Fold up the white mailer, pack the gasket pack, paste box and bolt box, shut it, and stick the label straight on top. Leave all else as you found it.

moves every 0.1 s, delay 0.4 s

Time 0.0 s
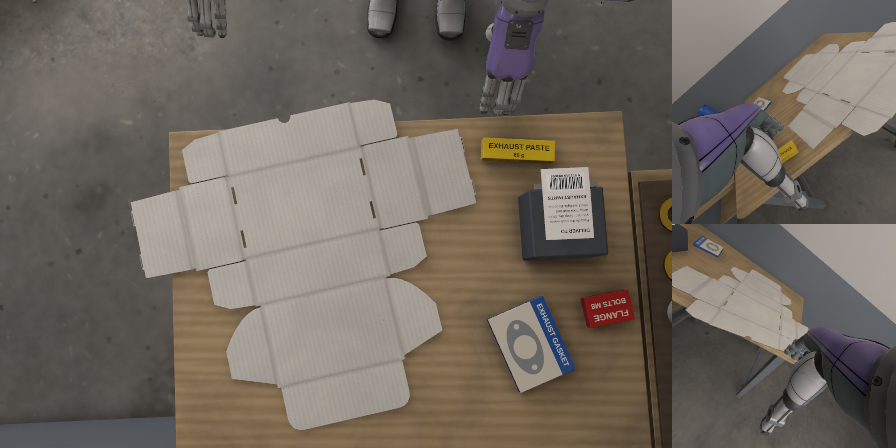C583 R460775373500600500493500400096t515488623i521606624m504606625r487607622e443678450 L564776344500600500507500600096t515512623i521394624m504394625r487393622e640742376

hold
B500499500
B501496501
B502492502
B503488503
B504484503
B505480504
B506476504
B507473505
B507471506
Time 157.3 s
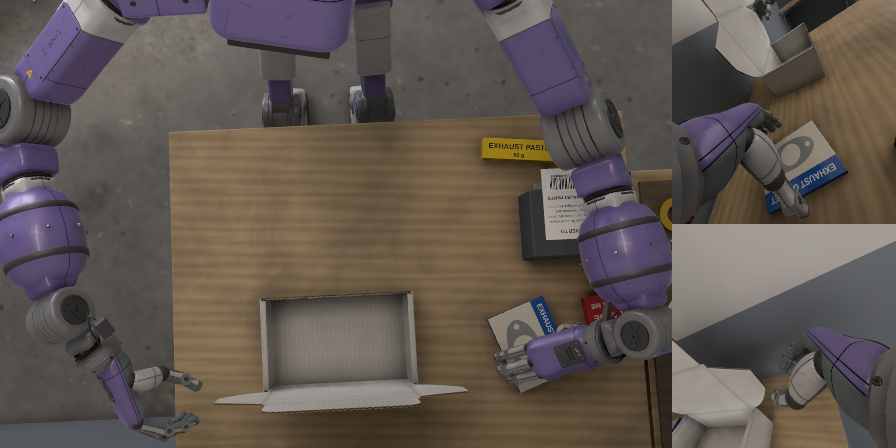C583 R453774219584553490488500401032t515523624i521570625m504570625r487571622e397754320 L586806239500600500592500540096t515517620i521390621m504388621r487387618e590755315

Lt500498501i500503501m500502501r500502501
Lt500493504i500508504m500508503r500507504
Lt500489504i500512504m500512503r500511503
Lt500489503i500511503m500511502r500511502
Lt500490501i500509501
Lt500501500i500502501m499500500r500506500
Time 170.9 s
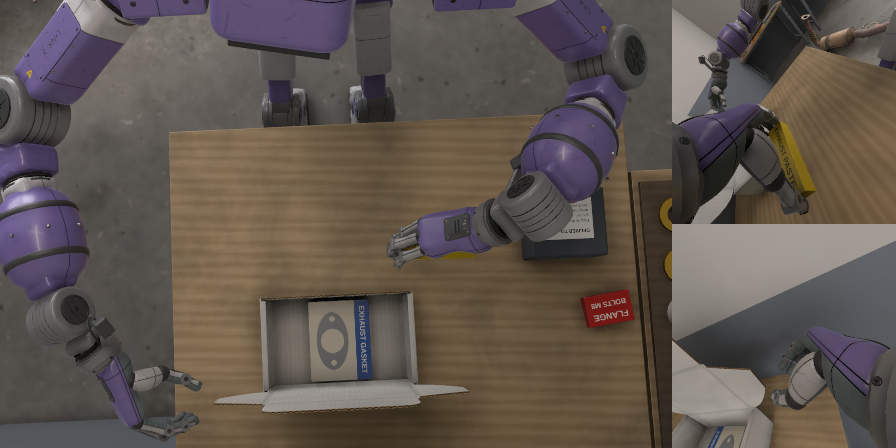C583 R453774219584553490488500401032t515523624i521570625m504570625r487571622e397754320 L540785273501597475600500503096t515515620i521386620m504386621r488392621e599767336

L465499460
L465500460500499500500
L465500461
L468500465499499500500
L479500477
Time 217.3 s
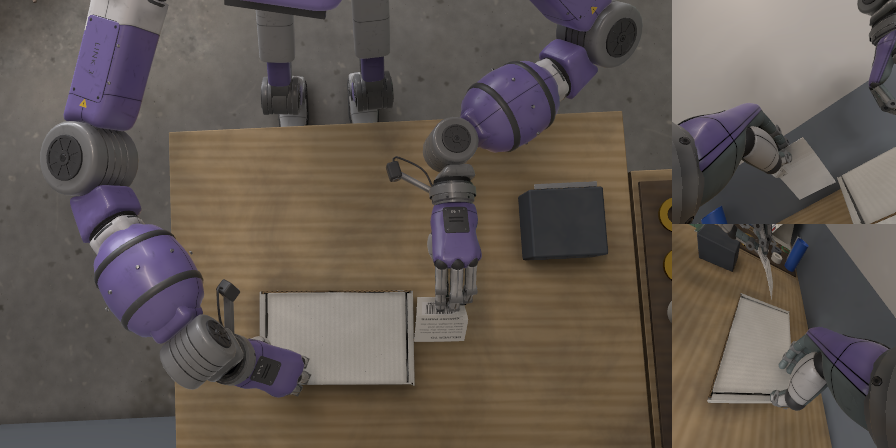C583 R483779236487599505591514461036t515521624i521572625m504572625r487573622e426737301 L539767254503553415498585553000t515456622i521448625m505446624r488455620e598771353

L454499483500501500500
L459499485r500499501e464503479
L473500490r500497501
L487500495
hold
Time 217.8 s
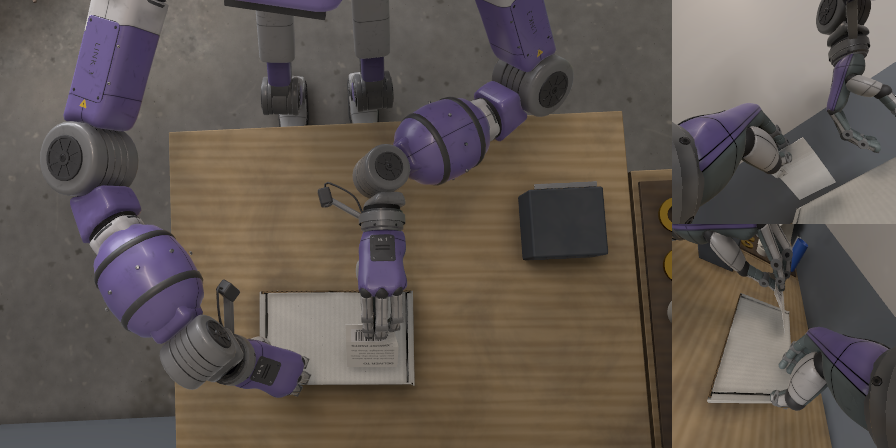C583 R483779236487599505591514461036t515521624i521572625m504572625r487573622e426737301 L514766245502553415499585553000t516456622i521448625m505446624r488456619e575779339

Lt505472484m500513492r500502499
hold
hold
L500500500
Lr500499500
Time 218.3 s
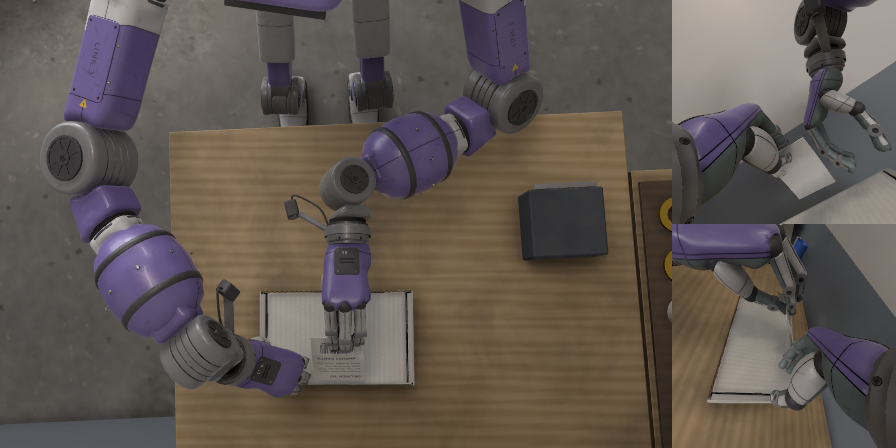C583 R483779236487599505591514461036t515521624i521572625m504572625r487573622e426737301 L506766242501553415499585553000t516456622i521448625m505447624r488454620e569779335

L500500501
hold
Lr500501500
hold
hold
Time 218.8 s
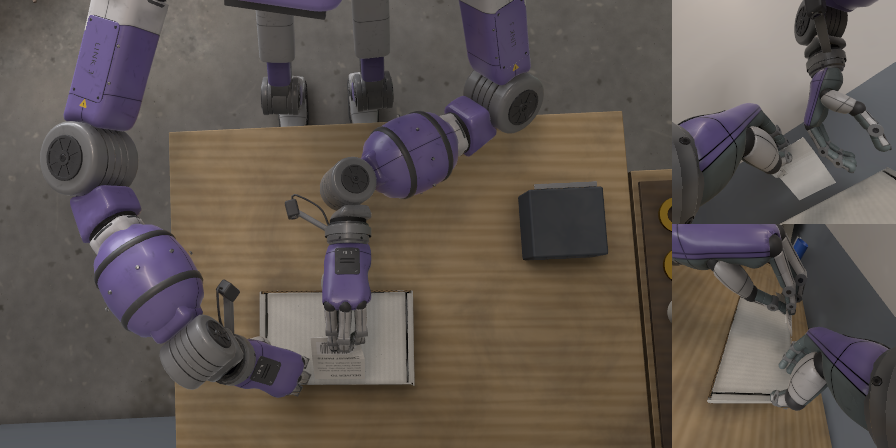C583 R483779236487599505591514461036t515521624i521572625m504572625r487573622e426737301 L506766242501553415499585553000t516456622i521448625m506447624r488455619e569779335

L500509501
L500519502t505472485r500498501
L499523506
L499521510
L500519512m499513492r500501499
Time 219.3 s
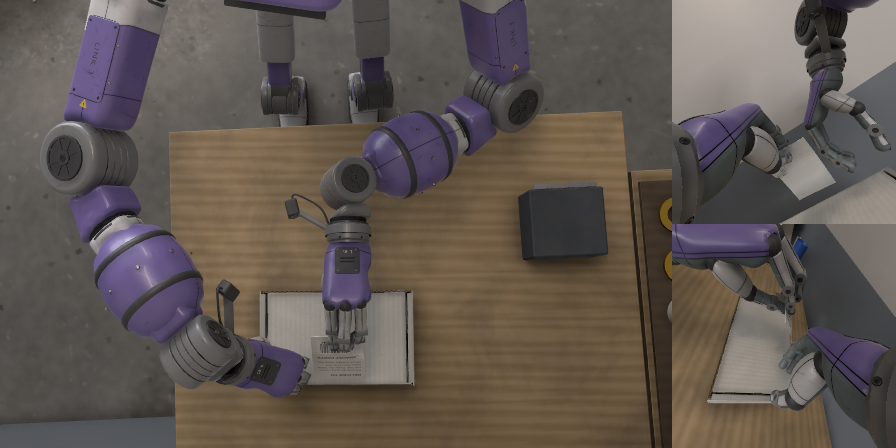C583 R483779236487599505591514461036t515521624i521572625m504572625r487573622e426737301 L507767242501553415499585553000t516456622i521448625m506447624r488456619e569779335

L501519513e505504511
L500518514
L500515513
L499510509
L500504504
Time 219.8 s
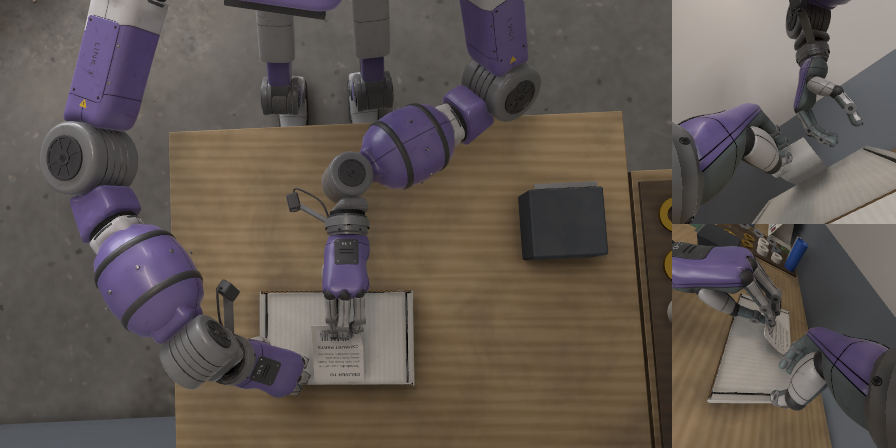C583 R483779236487599505591514461036t515521624i521572625m504572625r487573622e426737301 L506778247501553415499585553000t516456622i521448625m506447624r488455619e569783342

hold
hold
hold
R521502504503500498500
R540505507506500497500 L500501500
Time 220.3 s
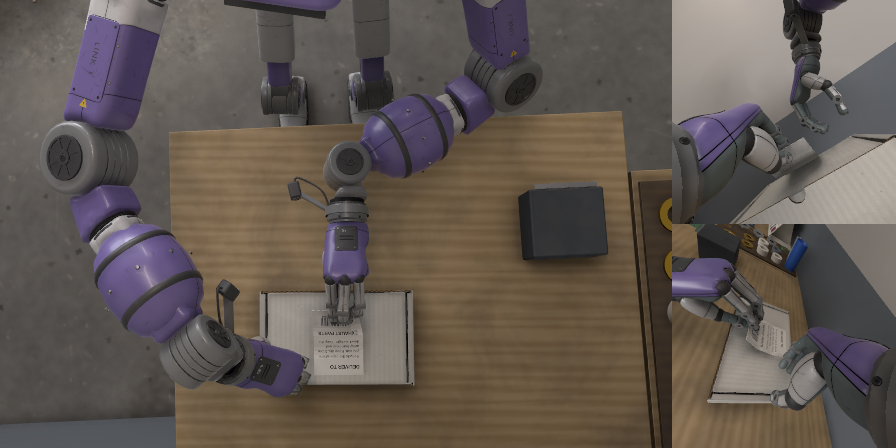C583 R483779236487599506591514461036t515521624i521572625m504572625r487573622e426737301 L506783251501553415499585553000t516456622i521448625m506447624r488455619e570784345

R544515508506500497500 L500503501
R535522506505500498500 L500505502
R519521504 L499506503
R506511501 L500505502
R500507500 L500503501
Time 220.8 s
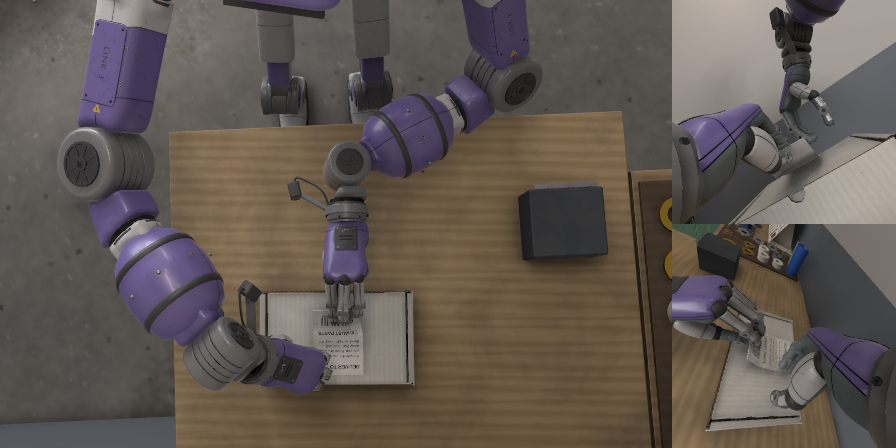C583 R495782238490599512591514462036t515521624i521572625m504573625r487573622e434739299 L506783251501553415499585553000t516456622i521448625m506447624r488455619e570784345

R499507500 Lt504479490i498521489m499511493r500501500
Lt501492497i499507497m499503498
R498506500 Lt500501500i500499500m500499500r500499500
Li500499500m500498500r500498500
Ri499503501m499501501 Lt500501500i500498500m501498500r500497500
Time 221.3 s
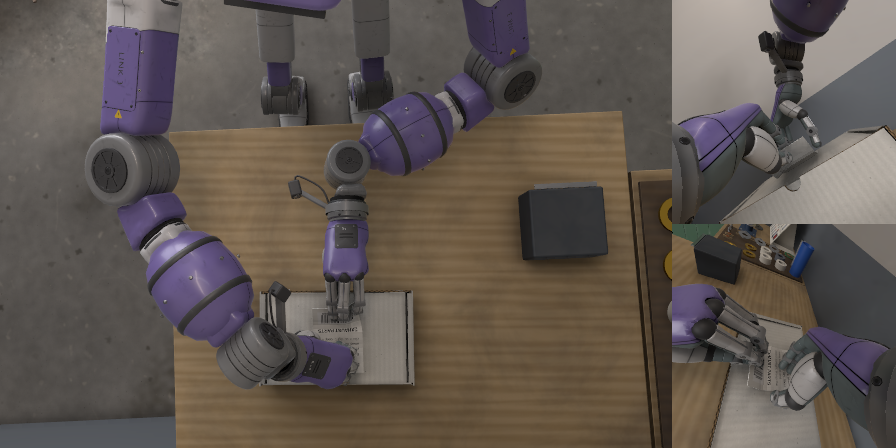C583 R501788239492599514592513462035t515521624i521571625m504572625r487573622e439742299 L506785252501553415499585553000t516457623i521448625m507447624r488455619e570785346

L500500500t500501500i500498500m500497500r500497500
Lt500505500i500493500m500494501r499492501
Ri500504501 Lt499509500i500491500m499493501r499485502
Ri500504501m500502502 Lt499510500m498495501
R498505500501500501500i500504501 Lt498509501m498497501r500490501
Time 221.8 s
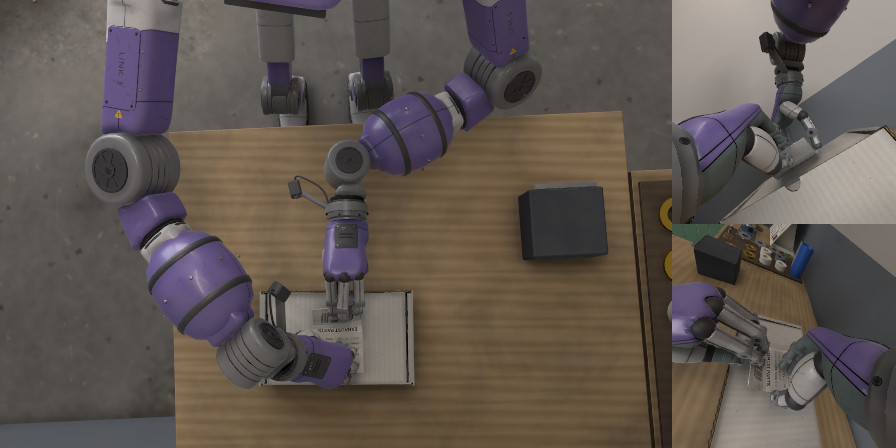C583 R501788240492599514592513462035t515521624i521570625m504572624r487573622e439742299 L506785252501553415499585553000t516460623i521446625m507445624r488453619e570785346

Lt498506500
Lt498504500m499499500
L500500501t499502500
Rm499503502 L500499506t499500501
Ri501501499 L500499511t499498501
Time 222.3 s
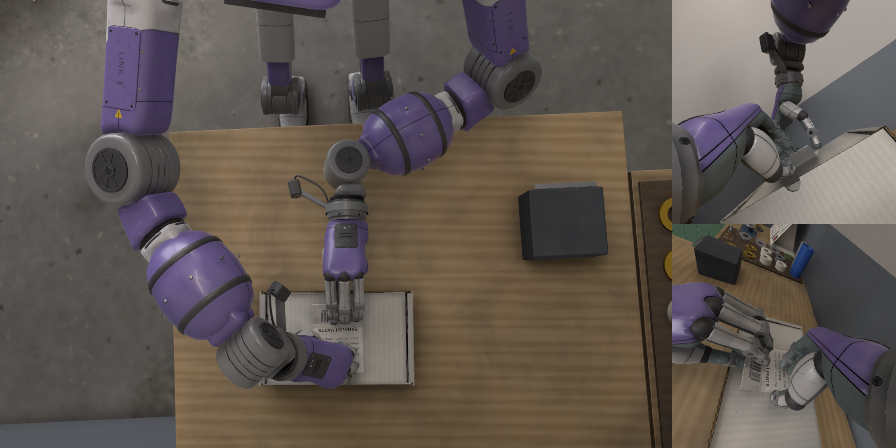C583 R501788239492599514592513462036t515521624i521573626m504571625r487573622e439742299 L506785252501553415499585553021t515473624i521437625m505438625r487437621e570785346

Rm499504502 L500498516t498496500
R497505500m499506502 L500498518t498495499
Ri500499500 L500498516t498495499
Rm500508503 L499498515t499494499e505501506
Rm500509503 L499498511
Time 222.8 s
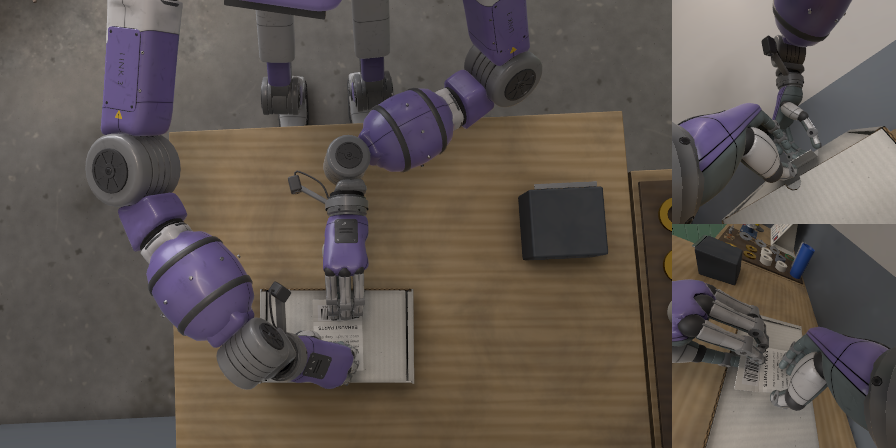C583 R501788240492599514592513463035t515521624i521574625m504569624r487573621e439742299 L506785256501553415499585553023t515475625i521437625m504437625r487436621e571786348

Rm500510503 L499498507
Rm499510503 Lt501500500
Rm499511503
Ri499500500
Rm499512503
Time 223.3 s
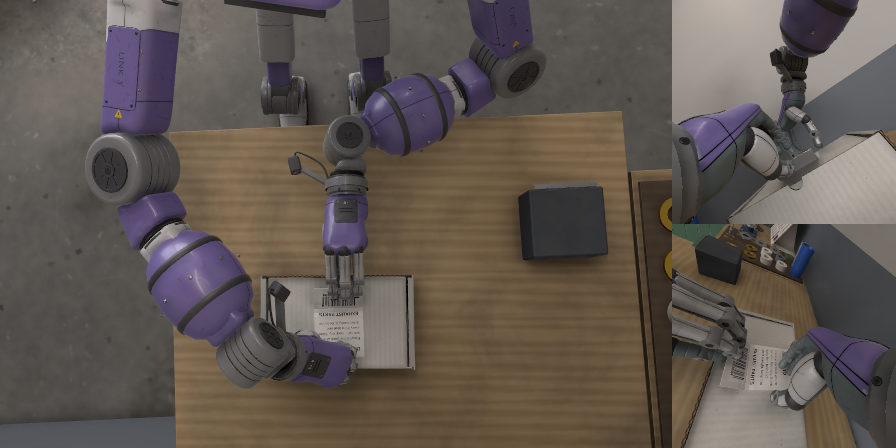C583 R501788240492599514592513462035t515521624i521573625m504569624r487573622e438742299 L506784262501553415499585553017t514469624i521437625m504437625r487436621e572786351

Rm499512504
Ri500499501m499513504
L500501498
Ri500499500m499514504
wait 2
Rm499514504 L501500507
